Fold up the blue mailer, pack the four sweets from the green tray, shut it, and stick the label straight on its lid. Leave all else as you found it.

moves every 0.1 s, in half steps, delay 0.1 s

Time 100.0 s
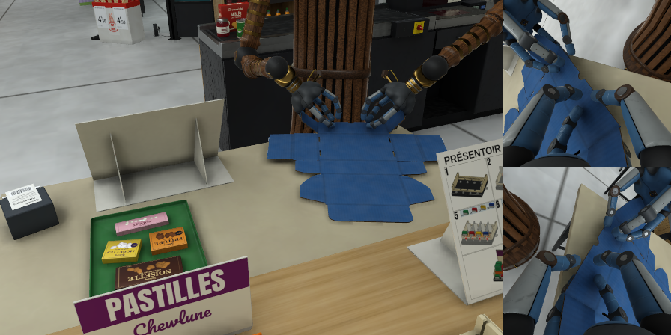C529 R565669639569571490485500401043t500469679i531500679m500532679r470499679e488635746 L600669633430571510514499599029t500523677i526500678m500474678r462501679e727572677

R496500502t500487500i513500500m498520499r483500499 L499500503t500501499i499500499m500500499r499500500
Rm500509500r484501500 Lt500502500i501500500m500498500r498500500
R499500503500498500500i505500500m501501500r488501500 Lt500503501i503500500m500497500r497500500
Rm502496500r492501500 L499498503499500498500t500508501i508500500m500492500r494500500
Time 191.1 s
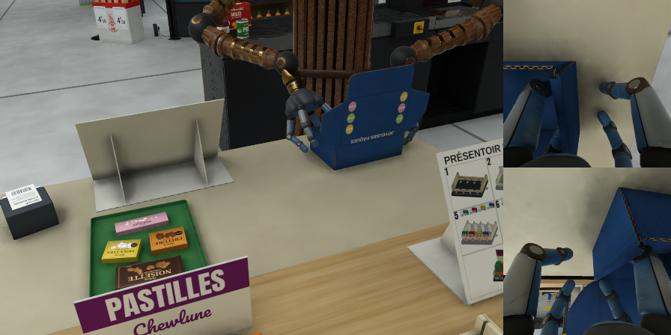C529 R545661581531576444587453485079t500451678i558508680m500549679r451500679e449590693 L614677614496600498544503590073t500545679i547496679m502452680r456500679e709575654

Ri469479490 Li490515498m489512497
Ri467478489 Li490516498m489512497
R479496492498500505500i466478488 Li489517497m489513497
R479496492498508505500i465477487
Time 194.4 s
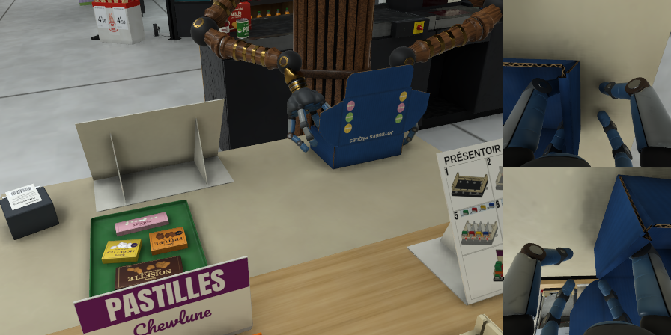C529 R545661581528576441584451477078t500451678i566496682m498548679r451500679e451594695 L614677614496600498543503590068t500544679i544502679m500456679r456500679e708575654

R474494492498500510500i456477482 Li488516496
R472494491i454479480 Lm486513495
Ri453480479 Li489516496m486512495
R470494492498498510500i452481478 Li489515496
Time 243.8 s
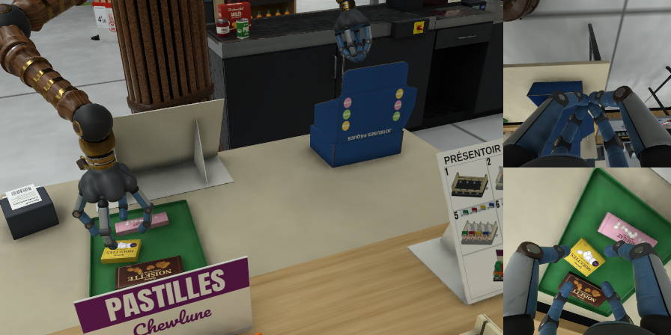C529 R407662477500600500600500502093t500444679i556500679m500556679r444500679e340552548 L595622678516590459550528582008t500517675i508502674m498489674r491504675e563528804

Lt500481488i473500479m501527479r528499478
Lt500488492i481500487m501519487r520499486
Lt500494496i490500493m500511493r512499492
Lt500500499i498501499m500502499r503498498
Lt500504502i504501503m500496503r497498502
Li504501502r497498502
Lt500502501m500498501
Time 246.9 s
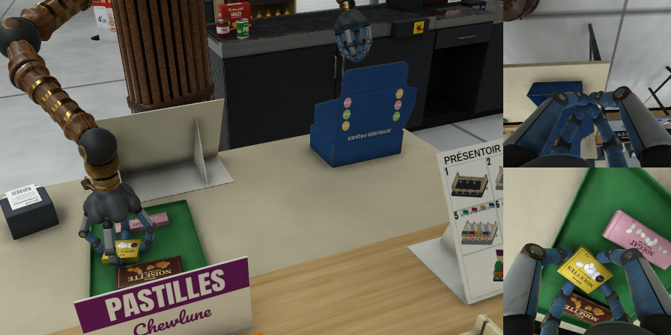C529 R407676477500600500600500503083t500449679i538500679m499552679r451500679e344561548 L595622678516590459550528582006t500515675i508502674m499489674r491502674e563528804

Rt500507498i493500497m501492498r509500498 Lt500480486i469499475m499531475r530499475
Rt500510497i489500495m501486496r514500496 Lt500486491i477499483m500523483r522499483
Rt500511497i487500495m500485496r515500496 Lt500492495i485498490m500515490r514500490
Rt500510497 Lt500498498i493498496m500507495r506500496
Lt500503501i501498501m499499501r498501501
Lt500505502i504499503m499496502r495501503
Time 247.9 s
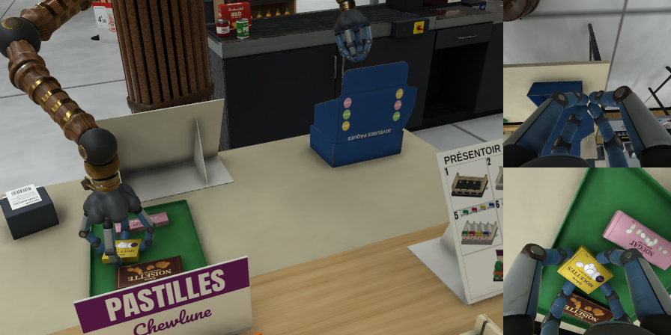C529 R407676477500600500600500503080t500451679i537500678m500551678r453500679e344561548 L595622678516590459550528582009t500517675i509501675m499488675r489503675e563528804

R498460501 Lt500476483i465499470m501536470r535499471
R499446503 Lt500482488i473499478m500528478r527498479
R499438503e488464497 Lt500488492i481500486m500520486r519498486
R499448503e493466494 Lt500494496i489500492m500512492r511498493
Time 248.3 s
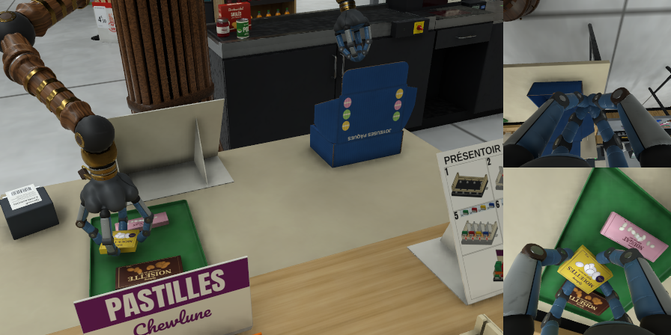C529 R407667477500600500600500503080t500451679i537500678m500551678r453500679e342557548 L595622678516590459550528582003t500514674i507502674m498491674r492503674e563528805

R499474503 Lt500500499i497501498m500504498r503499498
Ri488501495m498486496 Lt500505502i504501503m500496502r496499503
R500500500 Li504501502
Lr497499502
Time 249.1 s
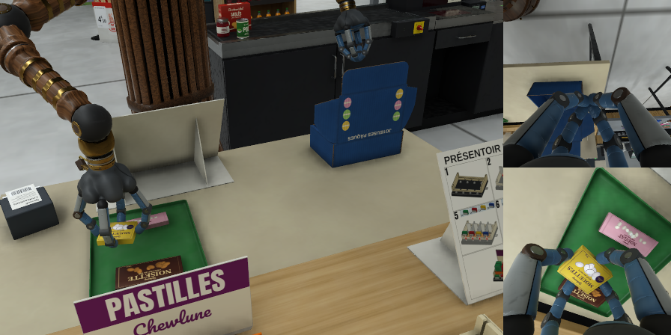C529 R407662477500600500600500503080t500451679i537500678m499551678r452500679e340552548 L595622678516590459550528582004t500515675i507502674m499491674r491503674e563528804

Lt500486490i477499483m500522483r522500483
Lt500492494i485499490m500515490r514500490
Lt500498498i493499496m499506496r506501496
Lt500503501i502499501m499498501r498501501
Lt500504502i504499503m499496503r496501503
hold
Li502500501m500499501
Lt500487493i482500488m501519488r518499488
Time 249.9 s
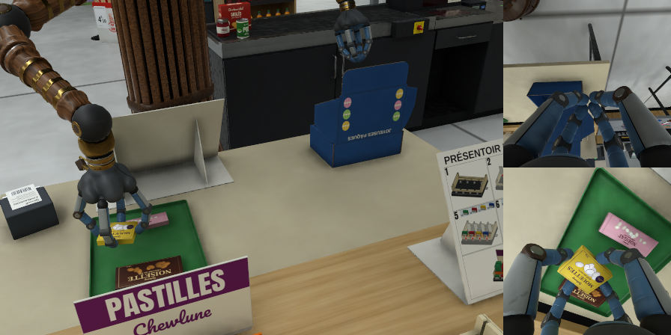C529 R407662477500600500600500503080t500451679i537500678m499551678r452500679e340552548 L595622678516590459550528582013t500519677i511501677m497486677r487504677e563528804

Lt500475484i466500473m501535473r534498473
Ri489499496m500486496r514501495 Lt500472480i463499466m501539466r538499466
Lt500480486i471499476m501530476r530498476
Lt500486491i479500484m501522484r523498484
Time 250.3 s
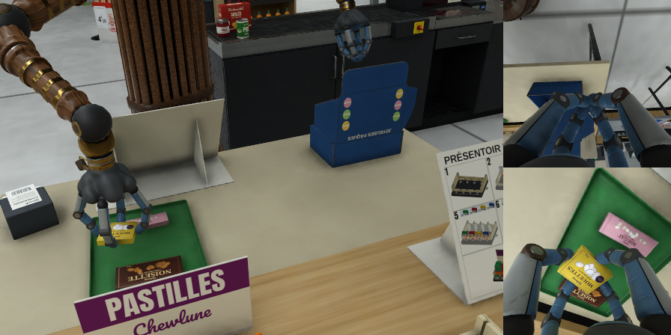C529 R407662477500600500600500503080t500451679i537500678m499551678r452500679e340552548 L595622678516590459550528582003t500514675i506502674m497492674r491504674e563528804

Lt500492495i487500491m501514491r515498491
Lt500498498i495501496m501506496r506498496
R508492507 Lt500504501i503501501m501498501r498498501
R538472525 Lt500504501i504501502m501496502r496499502
R567452542
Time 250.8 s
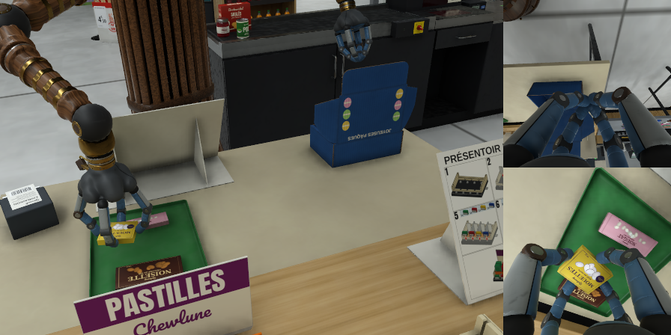C529 R407662478500600500600500503080t500451679i537500678m500551678r453500678e340552548 L595622678516590459550528582008t500517675i508502675m497490675r490504675e563528804

R583448552500502500500e520474482 Lt500494497i493501496m501508495r508499495
R586454553500504500500e529474478 Lt500481490i475500482m501526482r526499482
R588466554500504500500e535490480 Lt500472481i463500467m500539467r538499467
R591476555500506500500e543498478 Lt500480487i471500477m500529477r529499477
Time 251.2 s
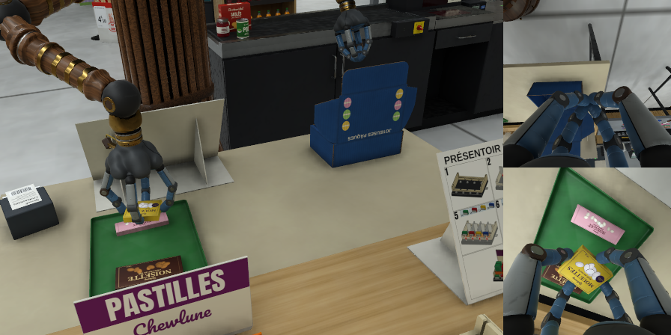C529 R425652488500600500600500501080t500451679i537500678m500551678r453500678e344547544 L595622678516590459550528582005t500516675i507503674m498491674r491503674e563528804

R589480556502506499500e550496475 Lt500486492i479499485m500521485r521499485
R589480556502506499500 Lt500492495i487499491m501513491r513499491
R592480557502508499500i488501496m498486496 Lt500498498i495499497m501505497r505500497
R593480559502508499500e566506476 Lt500504501i504500502m501496502r496500502
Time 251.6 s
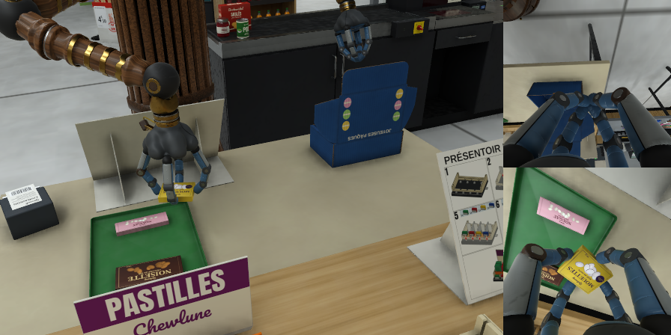C529 R445647500500600500600500497080t500451679i537500678m500551678r453500678e353546540 L595622678516590459550528582004t500515675i507503674m498491674r491504674e563528804

R592482557500506500500e571502477 Lt500504502i504500502m501496502
R592482557499506498500e570502479 Lr497500502
R590482558501508497500e570502481 Lt500494497i493500495m500508495r509499495
R586482558502508499500 Lt500480489i475499482m500526482r526499482
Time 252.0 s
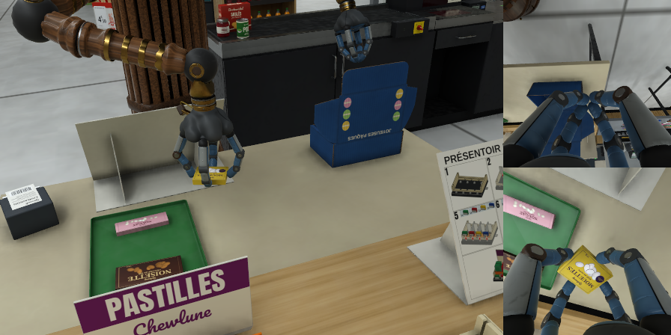C529 R466643512500600500600500491080t500451679i537500678m499551678r452500678e367547535 L595622678516590459550528582013t500520677i511503676m499487676r488504676e563528804

R581484562500506500500 Lt500471480i462499467m500538467r538499467
R576486566500506500500e568506491 Lt500480487i471499477m500529477r529499477
R569488570499508498500e567506493 Lt500486491i479500485m500521485r521499485
R563492575501508497500e566508496 Lt500492495i487500492m500513491r513499491
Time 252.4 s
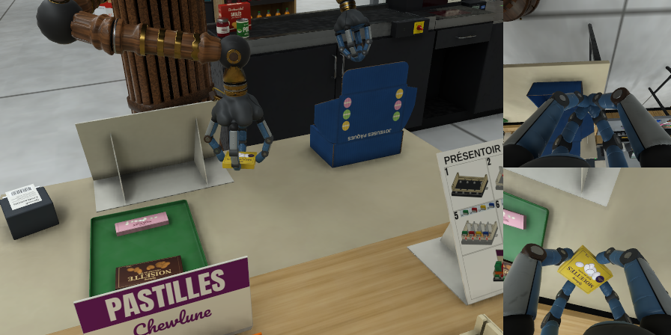C529 R485640526499600500599501485080t500451679i537500678m499551678r452500678e383547532 L595622678516590459550528582003t500514675i507502673m499491674r492503674e563528805

R556496580502508499500 Lt500498498i496501497m500505497r505499497
R549496583500508500500 Lt500504501i504501502m500496502r497499502
R542498586500508500500 Lt500504501i504501502r496499502
R536502589501508497500e553514505 Lt500502501i503501502
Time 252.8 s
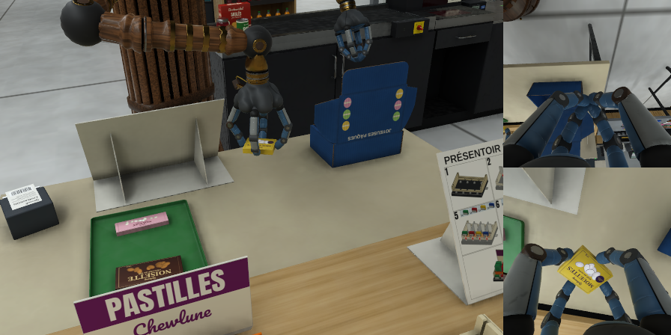C529 R498639544499600500598501478080t500451679i537500678m499551678r452500678e396550532 L595622678516590459550528582009t500517676i509503675m499489675r490503675e563528805

R528506595501508497500e549516506 Lt500493498i492500496m500508496r508500496
R522506600502508499500e550518508 Lt500481490i474499482m501526482r526499482
R515508605502508499500 Lt500472481i462499467m500538467r538499467
R512510604500510500500 Lt500480486i470500476m500529476r529499476
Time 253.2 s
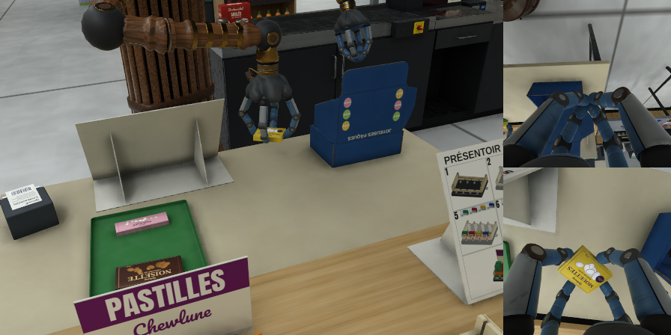C529 R506640565500600500596500472080t500451679i537500678m499551678r452500678e407553533 L595622678516590459550528582005t500515675i508503675m499490674r491503675e563528805

R515512601500510500500 Lt500486490i478499484m500521484r521500484
R520512596502508499500e565526521 Lt500492495i486499491m501513491r513500491
R528512586502506499500 Lt500498498i495498497m501505497r505500497
R537510576502506499500 Lt500504501i503499502m500496502r496501502
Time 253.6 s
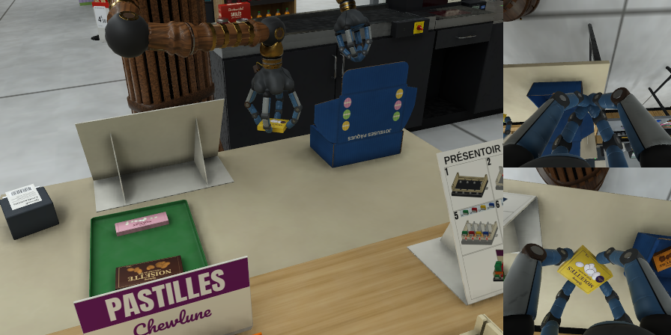C529 R510643587500600500594500465080t500451679i537500678m499551678r452500678e420559536 L595622678516590459550528582005t500515675i507503674m499491674r492503674e563528805

R547510564500506500500 Lt500504501i504499502m500496502r496501502
R557510553500506500500e579514532
R567508542502506499500e577506533 Lt500494497i492499495m500508495r509500495
R575508530501504497500 Lt500481490i474499482m500527482r527499482
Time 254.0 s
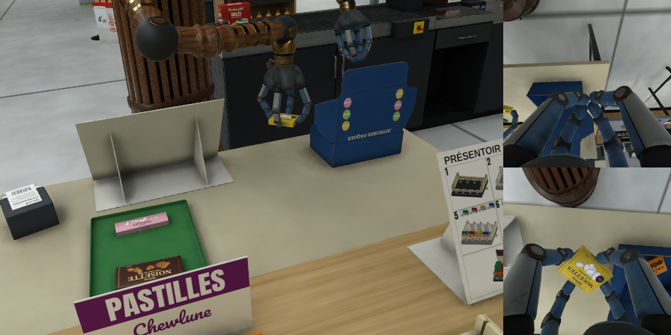C529 R519646601499600500592501461080t500451679i537500678m499551678r452500678e436564543 L595622678516590459550528582013t500519676i510502676m499487676r488504676e563528804

R585508518499502498500 Lt500472481i462499466m501539467r538499467
R594510508499502498500 Lt500480487i471499477m501529477r529499477
R599508501e579496548 Lt500486491i479500484m501521484r522499484
R604508497501502497500e578490550 Lt500493495i487500491m500513491r514498491
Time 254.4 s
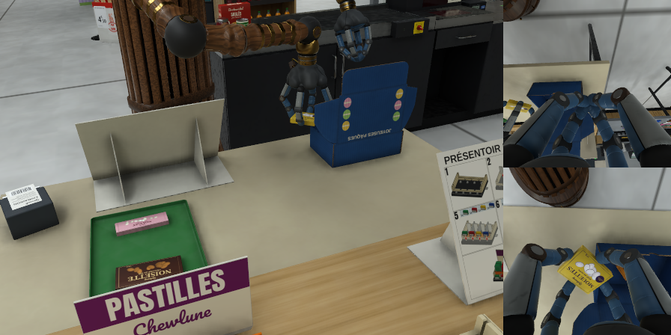C529 R540648607499600500591501458080t500451679i537500678m499551678r452500678e453565552 L595622678516590459550528582003t500514674i507502674m499491674r492503674e563528804

R607506493500504496500e581490557 Lt500498499i495501497m500505497r505498497
R605508494 Lt500504502i504501502m500496502r497498502
R601512496498502496500 Lt500504502i504501502r496498502
R591520496
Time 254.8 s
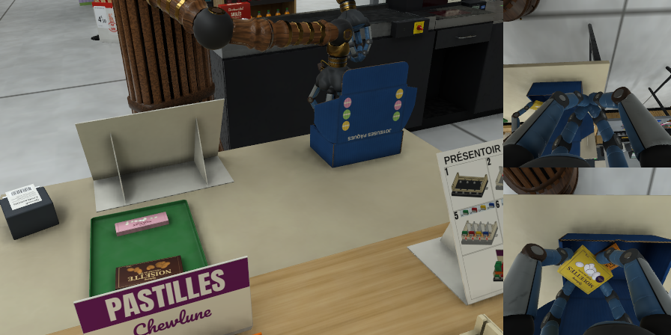C529 R561650606499600501590502456080t500451679i537500678m499551678r452500678e470563564 L595622678516590459550528582007t500516675i508502675m498489674r491503675e563528804

R564546495 Lt500494497i492500495m500509495r508499495
R534568493e531524554 Lt500481489i474499482m500527482r526499482
R513572494e516528539 Lt500472480i462499467m500539467r538499467
R500564496e507530530 Lt500480487i470499477m500529477r529498477
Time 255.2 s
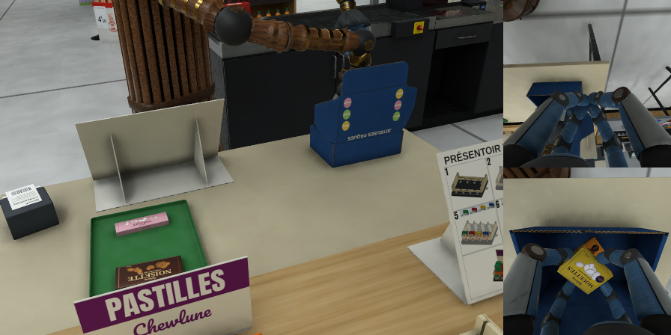C529 R580661605498600501589502455080t500451679i537500678m499551678r452500678e482566579 L595622678516590459550528582006t500515675i507502674m499490674r491503675e563528804

R495548498e503526521 Lt500486491i478499484m500521484r521499484
R497528497t500507499i492500497m499490498r510501498e502514514 Lt500492495i486499491m501513491r513499491
R497512499t500502499i498500499m500497499r503500499 Lt500498498i495499497m501505497r505499497
Rt500499500i501500500m500501500r499500500 Lt500504501i503499502m501496502r496500502
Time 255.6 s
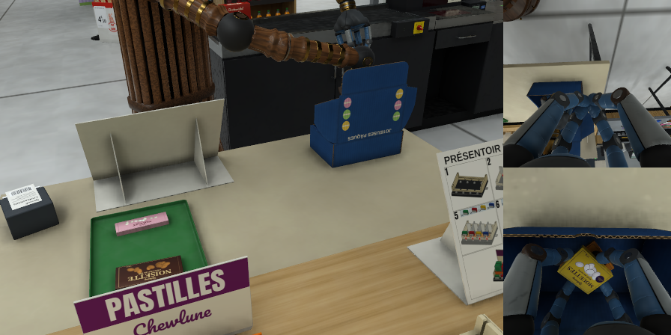C529 R580672605499600501589501455080t500451679i537500678m499551678r452500678e482571583 L595622678516590459550528582004t500515675i507502674m499491674r492503674e563528804

Rt500499500i501500500m500501500r499500500 Lt500504501i504500502r496500502
Rt500498500i502500500m500502500r498500500
Rt500498500i503500500m500502500r498500500 Lt500494497i492500495m500508495r509500495
Rt500494500i510500501m500506500r494500500 Lt500481490i474499482m500526482r527499482
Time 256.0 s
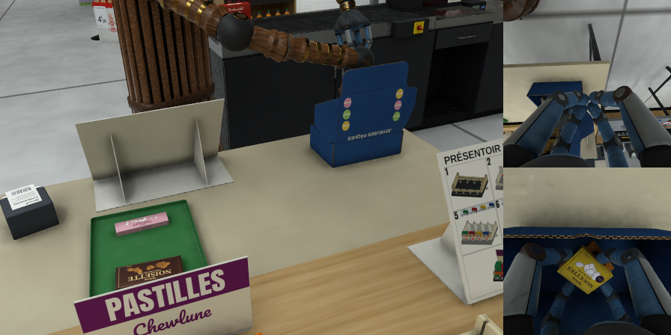C529 R580673605500600500589500455084t500449679i538500678m499553679r450500679e482571583 L595622678516590459550528582013t500519676i511502676m500487676r488503676e563528804

Rt500492500i521500501m500508500r492500500 Lt500472481i462499467m500538467r538499467
Rt500495500i526500500m500505500 Lt500480487i471499476m500530477r529499477
Ri524500500m500501500 Lt500487491i479500484m500521485r521500484
Ri508500500 Lt500493495i487500491m500513491r513500491
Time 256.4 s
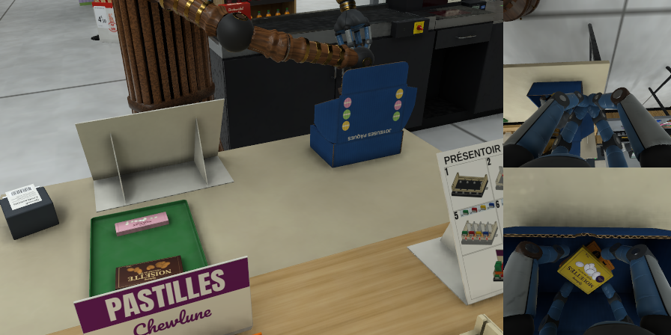C529 R580673605500600500589500455098t500442679i555500679m499560679r443500679e482571583 L595622678516590459550528582003t500514674i507502674m500491673r492502674e563528804

Ri497500500 Lt500498499i495501497m499505497r505501497
Ri493500501 Lt500504502i503501502m499496502r497501502
Lt500504502i504501502m499496503r496501502
Lm499498502
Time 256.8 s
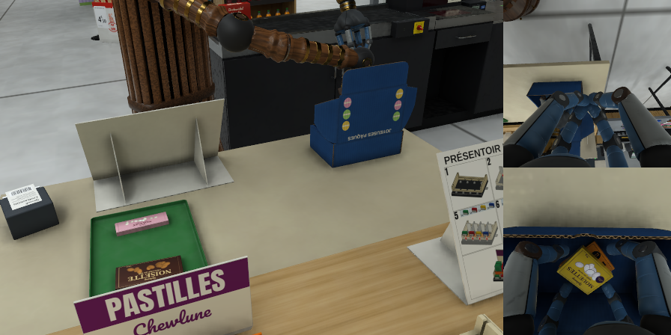C529 R580673605500600500589500455098t500442679i562500679m499559679r442500679e482571583 L595622678516590459550528582007t500516675i508503675m499489674r491503675e563528805

R497496499i499500500 Lt500493497i491500495m500510495r509500495
R497496499500502500500 Lt500480489i473499482m500528481r527499482
Lt500471480i461499466m500539466r539499467
R496498502 Lt500479486i470499476m500530476r530499476
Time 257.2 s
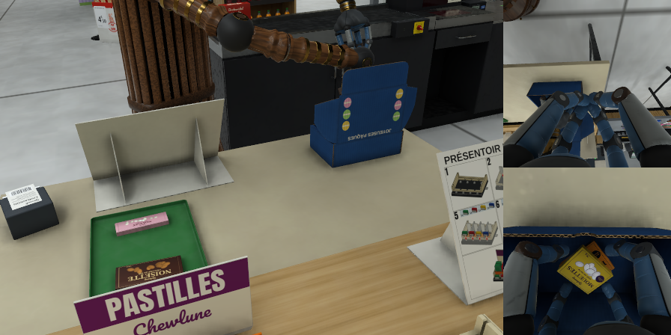C529 R580673605500600500589500455098t500442679i558500679m499559679r442500679e482571583 L595622678516590459550528582005t500516676i507503675m499491675r492504675e563528805

Lt500486490i478499484m501522484r522498484
Lt500492495i486499491m501514491r514498491
Lt500498498i494499497m501506497r506498497
Lt500504502i503499502m502497502r497499502
R495496498 Lt500503501i503500501m502497501
R493496499 Lr498499501
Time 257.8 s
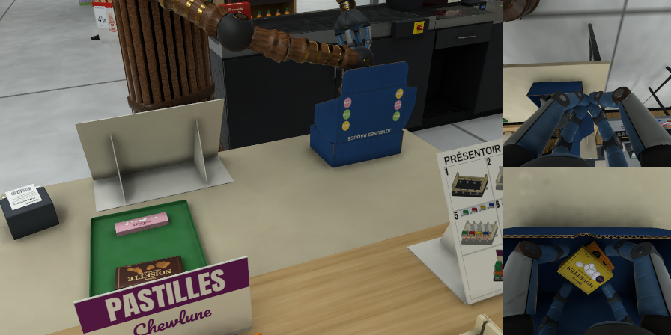C529 R580673605500600500589500455098t500442679i558500679m499559679r442500679e482571583 L595622678516590459550528582009t500518676i508503676m499489676r491503676e563528804

Lt500493497i492499495m501509495r508499495
Lt500481489i475499481m501525481r525499481
Lt500472480i463499466m501537466r538499466
Lt500480486i471499476m500529476r529499476
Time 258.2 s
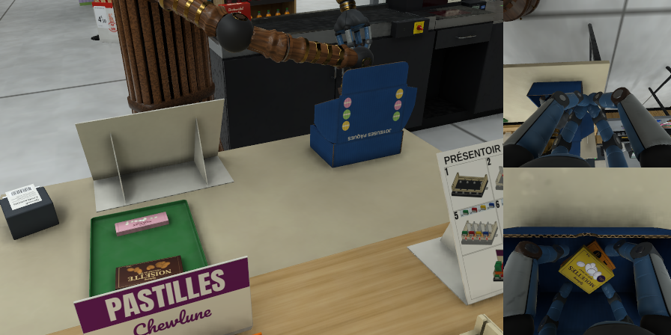C529 R580672605500600500589500455098t500442679i558500679m499559679r442500679e482571583 L595622678516590459550528582004t500514675i507503674m500491674r493503674e563528805

Lt500486491i479500485m500520485r521500485
Lt500492495i487500491m500512491r513500491
Lt500498498i496501497m499504497r505501497
Lt500504501i504501502m499496502r496500502
Lt500504501i504500502r496500502
Lt500502501m499498502r497500502
Lt500492497i490499495m500511495r510499495
Lt500480488i472499480m500529480r528499480
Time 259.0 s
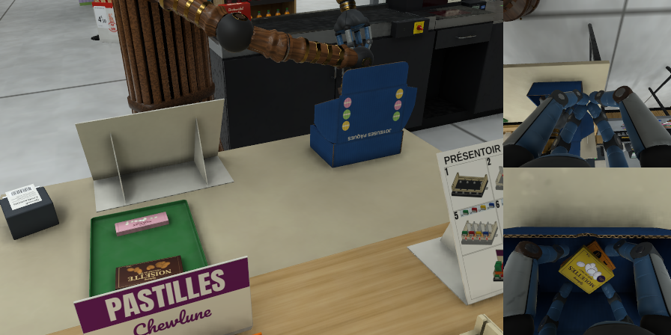C529 R580672605500600500589500455098t500442679i558500679m499559679r442500679e482571583 L595622678516590459550528582013t500519676i511503676m499487676r489503676e563528805

Lt500473482i462499468m500539468r538499468
R497478499 Lt500480487i471500477m500530477r529499477
R496434502 Lt500487492i479500485m501521485r521499485
R487406501e496458467 Lt500493495i487500491m501513491r513500491
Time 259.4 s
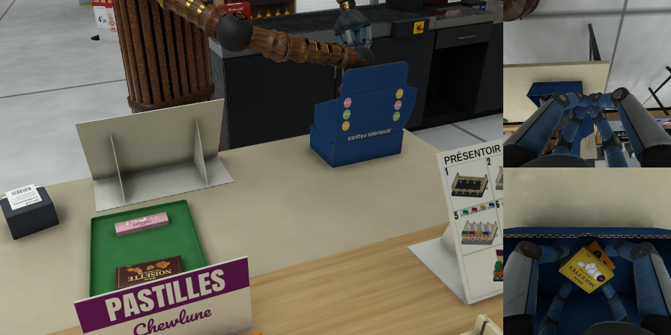C529 R580671605500600500589500455098t500442679i558500679m499559679r442500679e481570582 L595622678516590459550528582003t500514675i507503674m499491674r492503674e563528805

R470412503e485460456 Lt500499499i495501497m501505497r505500497
R448434502 Lt500504502i504501502m501496502r496500502
R422460503 Lr497500502
R403478505
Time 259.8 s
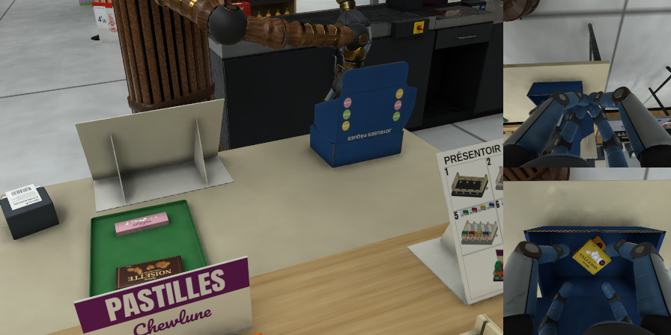C529 R574653605501600500589499455097t500442679i558500679m499559679r442500679e476563571 L595622678516590459550528582008t500517676i509503675m500489675r491503675e563528805

R392486505e434506442 Lt500496498i494500497m501506497r506500497
R388488505e434504447 Lt500483490i476499484m500525484r524499484
R388490505e432506452 Lt500473481i463499469m500538469r537499469
R391490506 Lt500477485i468499474m500532474r531499474
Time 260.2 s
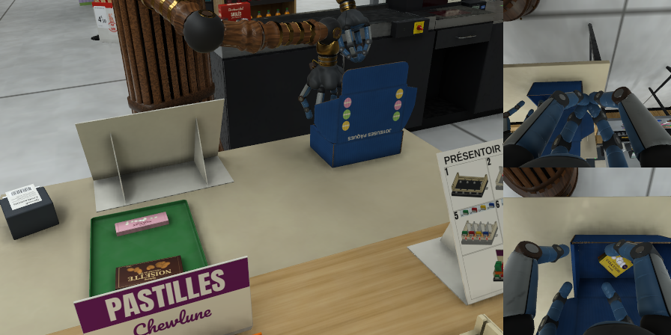C529 R552649606501600499589499455097t500442679i558500679m499559679r442500679e460564556 L595622678516590459550528582006t500516676i508504675m500491675r492503675e563528805

R396490499 Lt500484490i476500482m500524482r523500482
R403490489e433502465 Lt500490494i484500489m499515489r516500489
R409490480e434496466 Lt500496497i492500495m499507495r507501495
R420488469t500495500i505500500m501504500r495500500e433492469 Lt500502501i501499501m499499501r499501501
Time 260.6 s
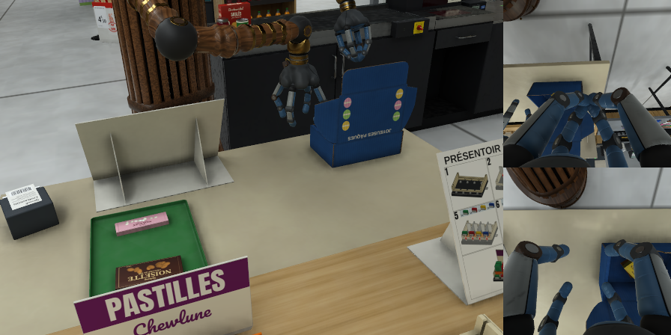C529 R529647605501600500589499455097t500442679i558500679m499559679r442500679e443565547 L595622678516590459550528582004t500516676i507504675m500492674r492503675e563528805

R430490457t500490500i510500500m501509500r490500500e434490471 Lt500503501i503499502m499497502r497501501
R438490447e435486473
R447488436m500506500
R458486422499502503500 Lt500489494i485499491m500515491r514500491
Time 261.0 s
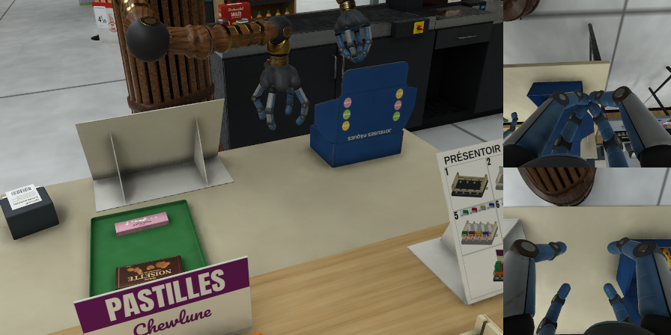C529 R514644596501600500589499455113t500433679i566500679m500566679r434500679e426563539 L595622678516590459550528582012t500519677i510503676m499488676r489504676e563528805

R469488413 Lt500477486i469498476m500532476r531499477
R477488405e446476483 Lt500473482i464499469m500537469r536499470
R480486399e451472485 Lt500481488i472499478m500528478r528499479
R481486396500502500500e455476488 Lt500487491i480499485m501520485r520498486
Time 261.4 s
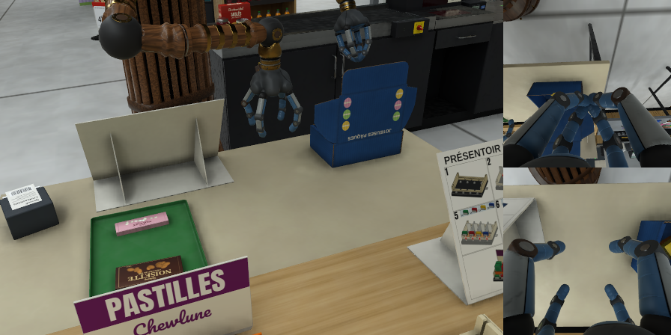C529 R508642580500600500589500454116t500432679i568500679m500568679r432500679e412559535 L595622678516590459550528582004t500515675i507503675m499492675r492504674e563528805

R479490397e458480490 Lt500493495i488500492m501512492r512498492
R476492399e459482492 Lt500499499i497500498m501504498r503498498
R470492401e463486495 Lt500504501i503501501m501497501r496498502
R465496404500502500500e461488496 Lt500503501i503501501
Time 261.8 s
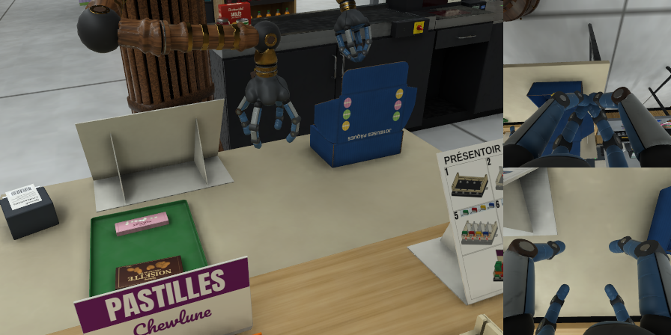C529 R503640554500600500588500453116t500432679i568500679m500568679r432500679e402554533 L595622678516590459550528582006t500517676i508503675m499490675r491504675e563528805

R461498406e462490498
R456502408497502499500e458492499 Lt500495499i494499498m501506497r505499498
R450504411497502499500e461494500 Lt500483490i476499484m500524484r523499484
R447506412e463496501 Lt500473482i463499469m500537469r536499469
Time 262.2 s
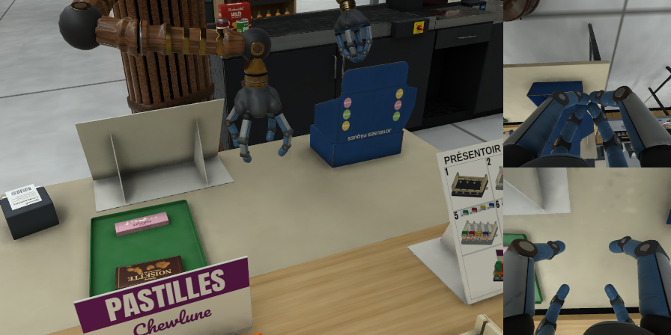C529 R495639533500600501588500452116t500432679i568500679m500568679r432500679e392551532 L595622678516590459550528582011t500519676i510503676m500488676r489502676e562528805

R442508417500502500500e460498503 Lt500478484i468500473m500532473r531499474
R437512419e460502505 Lt500485490i476499482m499524482r523499483
R431516421498502501500e457500507 Lt500491494i484499489m499516489r515499490
R429516422497504499500e459504508 Lt500497498i492498495m499507495r507500496
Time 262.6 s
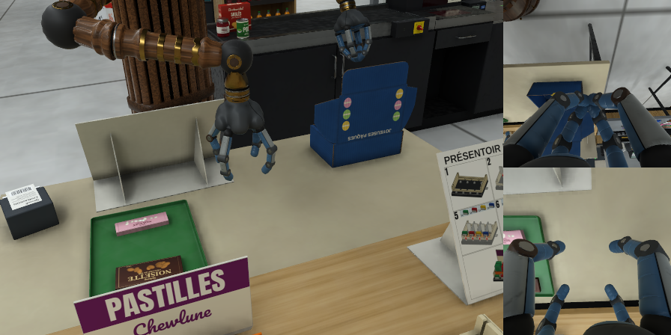C529 R483642514500600501587501452116t500432679i568500679m500568679r432500679e382551533 L595622678516590459550528582004t500515675i507503675m500491674r492503674e562528805

R427516421e464506508 Lt500503501i501498501m499499501r498500501
R426518424498502501500e468504508 Lt500504502i503498502m498497502r496500502
R426518424498502501500e474502505
R428516423e477506506 Lt500497499i496499498m499505497r504500498
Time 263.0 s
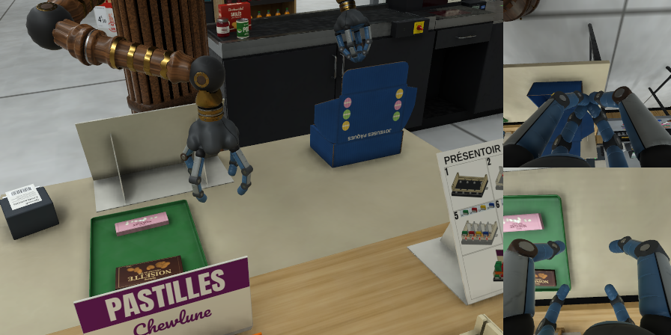C529 R469645498500600500587500450116t500432679i568500679m500568679r432500679e372551535 L595622678516590459550528582010t500518676i509503676m500489676r490503675e563528805

R428516423500502500500e484510507 Lt500484490i478499484m500522483r523500484
R427518426498504501500e489506505 Lt500473481i465499468m500536468r536499469
R427518426e493506503 Lt500475482i466499469m500534469r535499470
R427520426e499510503 Lt500482488i474499479m500526479r527500479
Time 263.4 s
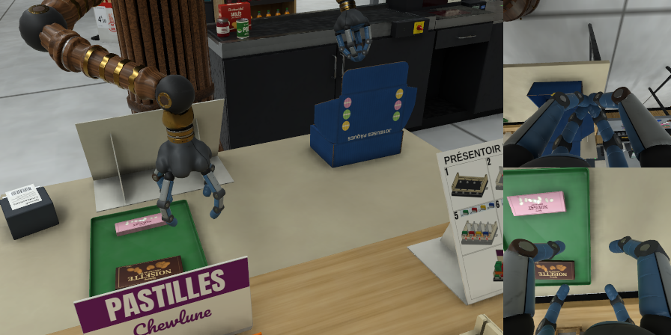C529 R453649481500600501586501449116t500432679i568500679m500568679r432500679e367553536 L595622678516590459550528582005t500515675i507502674m498491674r492503674e563528805

R429526427e509512500 Lt500488492i482500486m501518486r519499486
R433536430498502501500e520518500 Lt500494496i490500493m501511493r512499493
R434546433e529528500 Lt500500499i498501498m501503498r503498498
R449540446e529526502 Lt500505502i505501503m501496503r496498503
